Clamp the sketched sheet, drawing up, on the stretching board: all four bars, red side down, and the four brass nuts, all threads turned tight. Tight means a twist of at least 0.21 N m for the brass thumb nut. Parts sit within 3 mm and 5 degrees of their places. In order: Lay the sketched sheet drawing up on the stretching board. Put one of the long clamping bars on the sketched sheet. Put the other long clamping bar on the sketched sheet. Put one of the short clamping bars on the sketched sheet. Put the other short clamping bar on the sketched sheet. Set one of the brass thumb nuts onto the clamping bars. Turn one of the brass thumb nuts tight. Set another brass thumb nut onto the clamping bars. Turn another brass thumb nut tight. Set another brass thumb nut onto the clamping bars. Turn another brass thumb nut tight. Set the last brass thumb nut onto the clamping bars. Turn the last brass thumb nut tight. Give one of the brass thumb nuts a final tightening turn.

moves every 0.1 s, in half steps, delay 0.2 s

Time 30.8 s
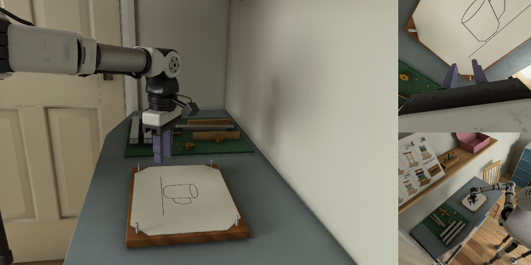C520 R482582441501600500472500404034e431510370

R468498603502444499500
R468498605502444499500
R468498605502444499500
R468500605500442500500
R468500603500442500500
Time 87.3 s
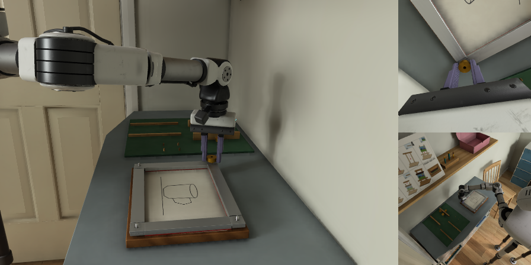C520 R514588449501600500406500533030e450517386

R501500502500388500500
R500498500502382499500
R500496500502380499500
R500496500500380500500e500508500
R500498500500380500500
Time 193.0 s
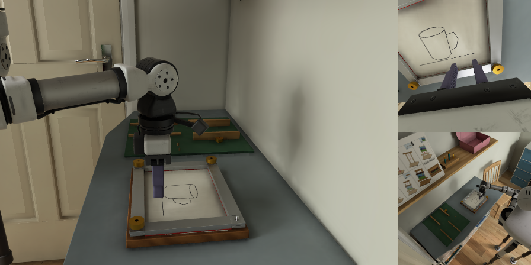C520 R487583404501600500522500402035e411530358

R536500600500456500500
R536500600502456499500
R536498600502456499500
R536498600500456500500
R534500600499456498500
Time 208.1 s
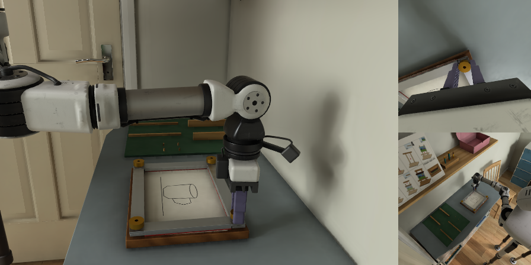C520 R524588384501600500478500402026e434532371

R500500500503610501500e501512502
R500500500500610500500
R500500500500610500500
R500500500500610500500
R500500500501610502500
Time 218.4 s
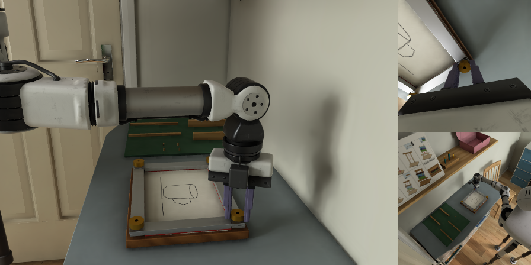C520 R524589384501600500590499457025e434530370

R500500500503620501500
R500500500503620501500
R500500500503620501500
R500500500503620501500
R500500500503620501500e501512502
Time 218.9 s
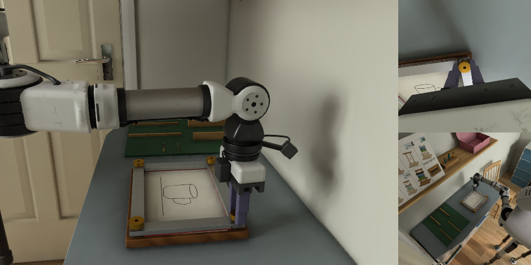C520 R524589384501600500500500400025e434531370

R500500500503620501500
R500500500503620501500
R500500500501620502500
R500500500501622502500
R500500500501620502500
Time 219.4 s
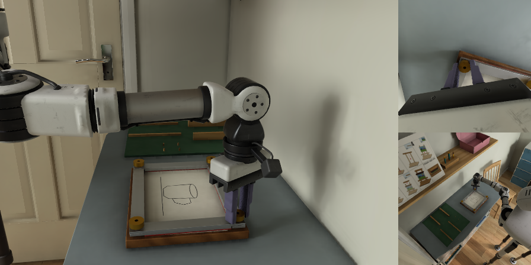C520 R524589384501600500410501456025e434533371

R500500500501620502500e499512503
R500500500501620502511
R500500500503620501500
R500500500503604501500
R500500500501522502500
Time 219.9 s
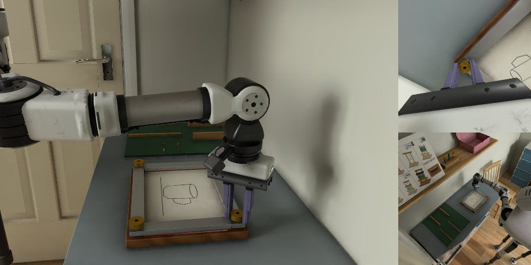C520 R524589384501600500422501562025e434536371

R501500502500432500500
R500500500500388500500
R497500499500380500500
R500500500499380498500
R500500500499380498500
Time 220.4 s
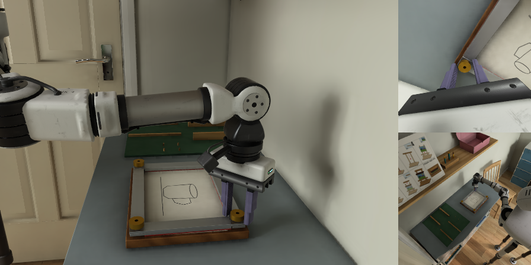C520 R524589384501600500408500540036e434534371

R500500500500380500500
R500500500500380500500e498502501
R500500500499380498500
R500500500499380498500
R500500500499380498500
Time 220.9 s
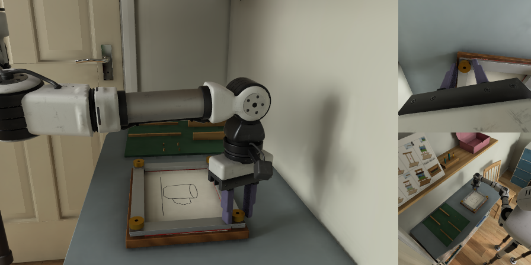C520 R524589384501600500425501434036e434533371

R500500500500380500500
R500500500500380500500
R501500502499380498500
R500500500499380498500
R500500500500380500500
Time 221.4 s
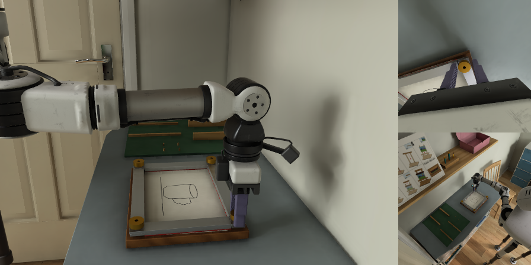C520 R524589384501600500527500404036e434531370

R500500500500380500500
R500500500499380498500
R500500500499380498500e497504499
R500500500500380500500
R500500500500380500500
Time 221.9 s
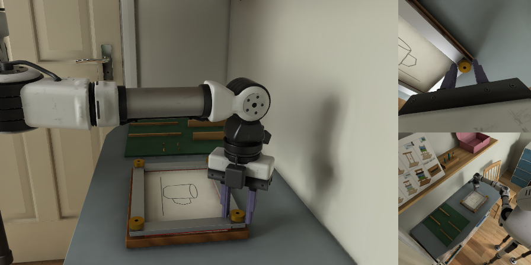C520 R524589384501600500598499482036e434530370

R500500500500380500481
R500500500500380500500
R500500500499388498500
R500500500499430498500
R500500500500474500500
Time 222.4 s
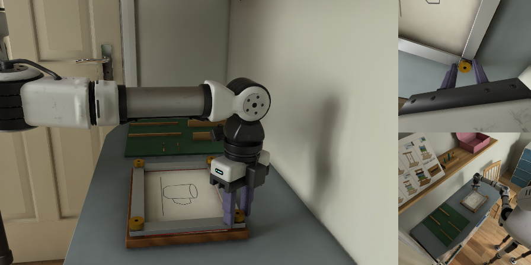C520 R524589384501600500559499581036e434529370

hold
hold
hold
hold
R500500500500550500500
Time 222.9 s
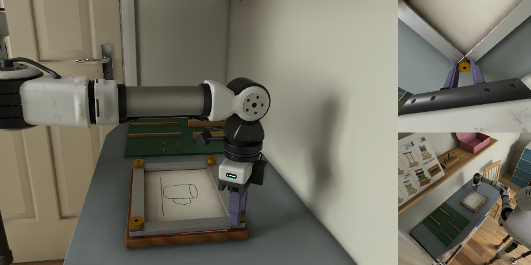C520 R524589384501600500541499591027e434529370

R500500500501600502500
R500500500501618502500e498508501
R500500500501618502500
R500500500501618502500
R500500500501618502500
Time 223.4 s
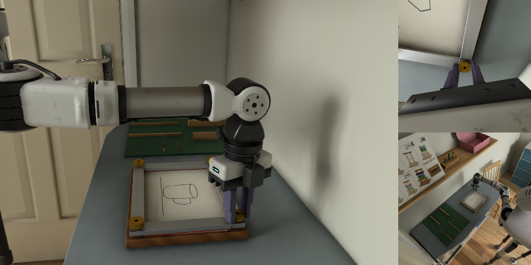C520 R524589384501600501594499534027e434530370

R500500500501620502500
R500500500501620502500
R500500500501618502500e498508501
R500500500501618502500
R500500500501620502500
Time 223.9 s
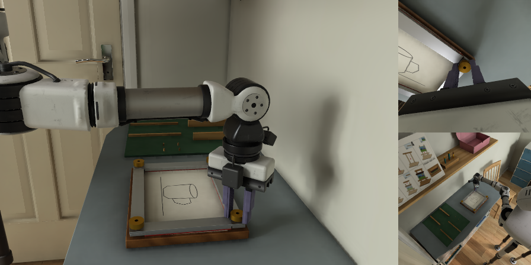C520 R524589384502600500572499431027e434531370

R500500500501620502500
R500500500501620502500
R500500500503618501500
R500500500503618501500e501512502
R500500500503620501500
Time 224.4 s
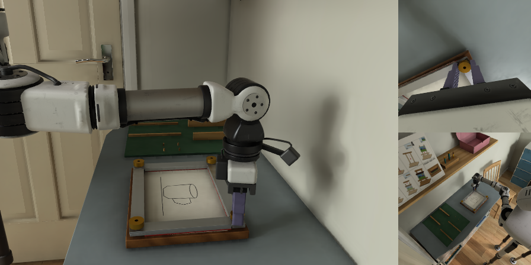C520 R524589384501600500470500405027e434531370

R500500500503620501500
R500500500500620500500
R500500500500618500500
R500500500501618502510
R500500500501620502509
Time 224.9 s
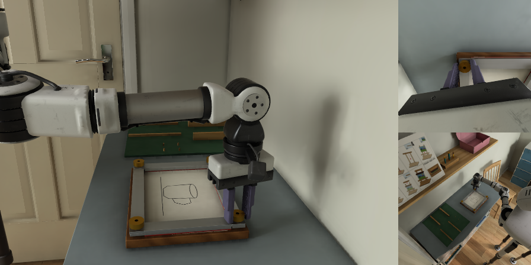C520 R524589384501600500401501484027e434534371

R500500500500604500500e501514502
R500500500500522500500
R500502500500436500500
R500500500500394500500
R500500500500386500500
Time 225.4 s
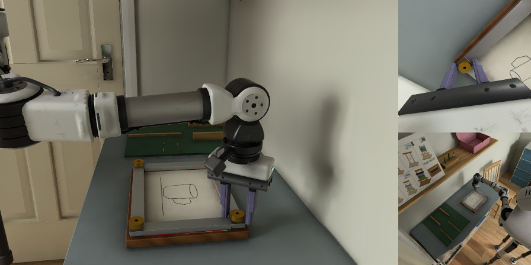C520 R524589384501600500403501526036e434535371

R500500500500386500500
R500500500499386498500
R500500500499386498500
R500500500500386500500
R500500500500386500500
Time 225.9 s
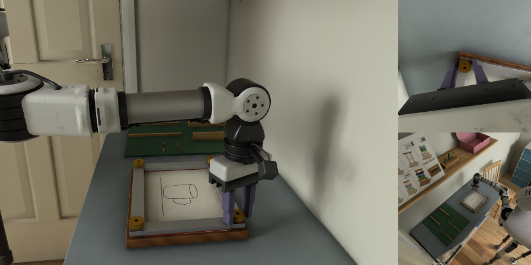C520 R524589384501600500431501428036e434532371

R500500500499386498500
R500500500499386498500
R500500500500386500500
R500500500500386500500e503502501
R500500500500386500500
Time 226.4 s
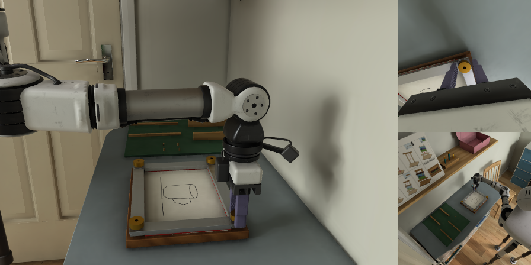C520 R524589384501600500530500405036e434531370

R498500501499386498500
R500500500499386498481
R500500500500386500500
R500500500500394500500
R500500500500434500500
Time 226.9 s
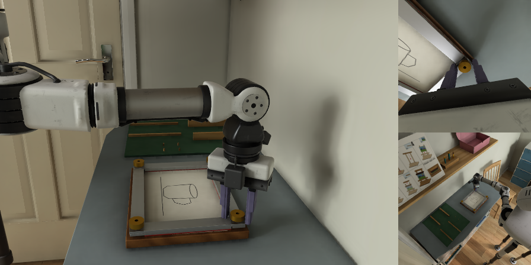C520 R524589384501600500598499481034e434530370

R500500500500476500500
hold
hold
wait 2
R500500500500528500500
R500500500500556500500
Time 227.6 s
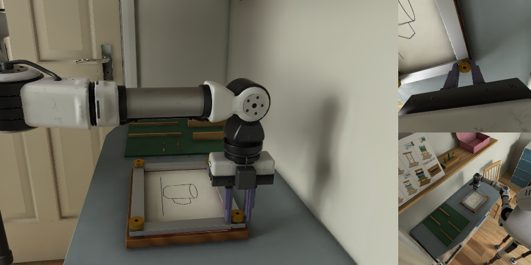C520 R524589384501600500599499510026e434529370

R500500500500566500500
R500500500502566499500
R500500500503562501500e498510501
R500500500501558502500
R500500500501558502500
